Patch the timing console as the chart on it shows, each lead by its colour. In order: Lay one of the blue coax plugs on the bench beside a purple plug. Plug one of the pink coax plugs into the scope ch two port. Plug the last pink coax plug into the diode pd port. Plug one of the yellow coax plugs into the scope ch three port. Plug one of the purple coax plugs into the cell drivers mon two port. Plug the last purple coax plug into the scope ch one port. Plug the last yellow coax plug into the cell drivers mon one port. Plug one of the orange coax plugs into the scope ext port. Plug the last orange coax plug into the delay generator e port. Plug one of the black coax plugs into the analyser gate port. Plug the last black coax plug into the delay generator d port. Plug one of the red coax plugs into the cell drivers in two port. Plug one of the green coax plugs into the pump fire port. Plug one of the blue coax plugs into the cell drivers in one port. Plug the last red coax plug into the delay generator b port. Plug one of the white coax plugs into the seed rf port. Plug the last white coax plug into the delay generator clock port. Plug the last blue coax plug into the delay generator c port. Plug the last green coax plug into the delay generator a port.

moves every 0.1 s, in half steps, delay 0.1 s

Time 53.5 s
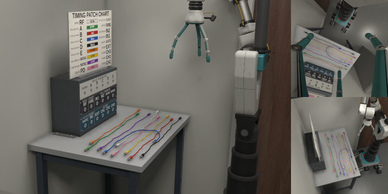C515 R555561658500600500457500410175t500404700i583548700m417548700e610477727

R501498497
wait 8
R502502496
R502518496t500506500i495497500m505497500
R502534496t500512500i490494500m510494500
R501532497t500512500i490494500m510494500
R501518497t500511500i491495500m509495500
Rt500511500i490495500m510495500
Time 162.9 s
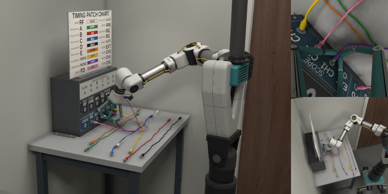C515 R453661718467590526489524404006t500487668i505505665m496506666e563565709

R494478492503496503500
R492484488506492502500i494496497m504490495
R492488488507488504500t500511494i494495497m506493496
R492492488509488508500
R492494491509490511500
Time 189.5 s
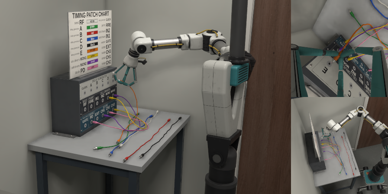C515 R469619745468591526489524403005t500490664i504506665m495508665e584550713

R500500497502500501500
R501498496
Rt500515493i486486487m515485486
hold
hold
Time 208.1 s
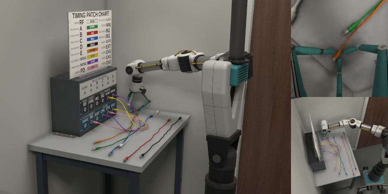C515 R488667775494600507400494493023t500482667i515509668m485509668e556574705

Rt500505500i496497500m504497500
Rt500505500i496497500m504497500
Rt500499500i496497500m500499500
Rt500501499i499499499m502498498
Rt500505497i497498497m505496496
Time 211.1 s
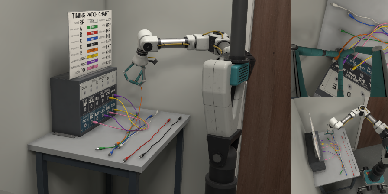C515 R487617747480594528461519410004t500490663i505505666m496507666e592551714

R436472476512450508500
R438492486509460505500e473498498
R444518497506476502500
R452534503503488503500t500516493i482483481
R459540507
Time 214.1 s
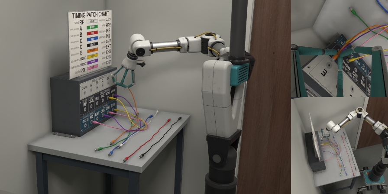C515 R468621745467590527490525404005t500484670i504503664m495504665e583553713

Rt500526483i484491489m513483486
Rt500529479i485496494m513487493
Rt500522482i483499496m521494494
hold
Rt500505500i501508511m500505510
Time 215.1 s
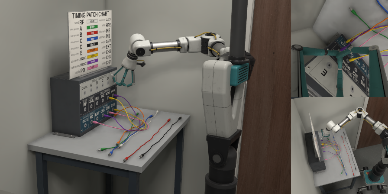C515 R468621746467590527489525404000t500493670i499496659m497504668e583553713

Rm503496498
hold
hold
hold
hold
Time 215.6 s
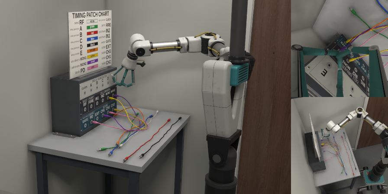C515 R468621746467590527489525404000t500492670i499497660m497504668e583553713

R518500489491508495500
R533504481479516490500t500503496i504505507m501498498
R545504473471522488500t500496497i510509508m494501499
R548506470469522487500t500491497i516512508m489504499
R548510470469522487500t500491498i516511507m490504499e506496500
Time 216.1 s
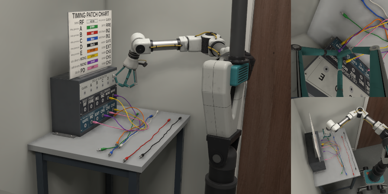C515 R473623742473594519482515403003t500489668i503501664m493505668e583552713

R549518471473520485500e506496500
R546526471478518483500
R543536471483514483500
R541546472487512481500
R538552472490510478500
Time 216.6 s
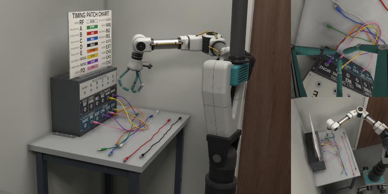C515 R483628736485599505470501405023t500481667i516509668m485509668e584552713

R538554472491510477500
R535552472493510478500
R526536480495506485500
R515518489
hold
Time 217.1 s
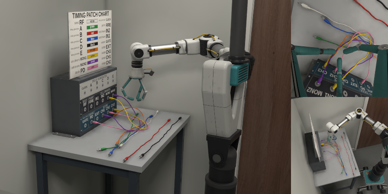C515 R491639731500600500464500407023t500481667i516509668m485509668e582555713

hold
hold
R507516492500502500500
R512534489
R515548489e509514502
R514546491
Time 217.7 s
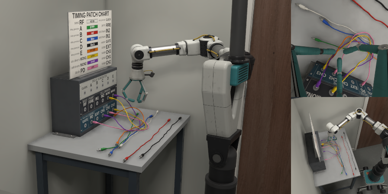C515 R492642730500600500463500407023t500481667i516509668m485509668e582556713

R508540494
R505536494
R503532497
R501526498
R500516497
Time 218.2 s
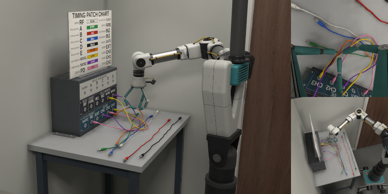C515 R494651729500600500463500407023t500481667i516509668m485509668e583559714

hold
hold
hold
hold
hold
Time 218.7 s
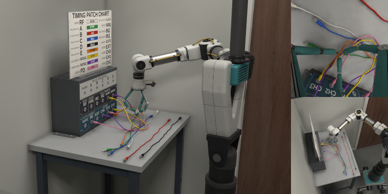C515 R494654730500600500463500407023t500481667i516509668m485509668e582560714

hold
hold
hold
hold
hold
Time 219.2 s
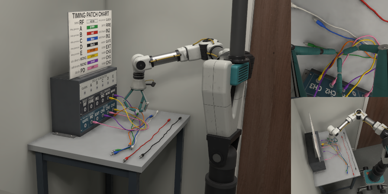C515 R494654729500600500463500407023t500481667i516509668m485509668e582560714

R503498497t500503500i497498500m503498500
Rt500505500i496497500m504498500
Ri496498500m504498500
Rt500505500i495498500m504498500
Rt500505500i495498500m504497500
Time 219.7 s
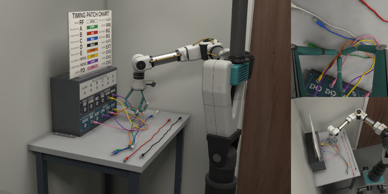C515 R494654730500600500463500407015t500486667i512507668m488507668e583560714

Rt500505500i496497500m504497500
Rt500505500i496497500m504497500
Rt500505500i495497499m505498500
R500496497t500505500m505498500
Rt500500499i498498498m505497499
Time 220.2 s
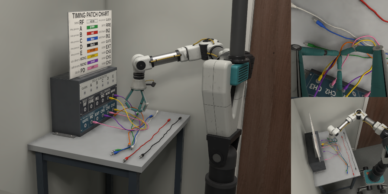C515 R494654729500600500463500407004t500492668i508505669m493504668e583560714

Rt500504497i495496496m504497497
Rt500507495i491494493m508495494
Rt500511494i488493492m510494493
hold
hold
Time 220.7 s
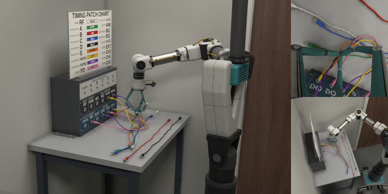C515 R494654730500600500463500407001t500493667i507505669m496503667e583560714

hold
hold
hold
hold
hold
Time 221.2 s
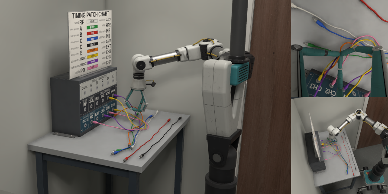C515 R494654729500600500463500407000t500494667i507505669m497504667e583560714

hold
hold
hold
hold
hold
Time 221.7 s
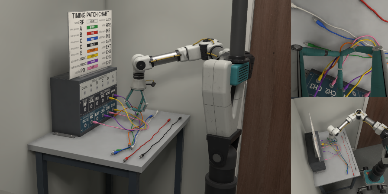C515 R494654730500600500463500407000t500494666i507505669m497504667e583560714

hold
hold
R512482495500502500500
R522466493502506501500
R531454492502508501500
R533450492502510501500
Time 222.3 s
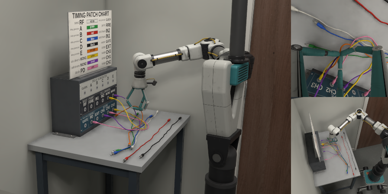C515 R496651729500600500462500408000t500494666i507505669m497504667e584559714

R535452493500514500500t500508496
R535452496500520500500
R538454499498528499500
R537454503500534500500
R534458506500540500500
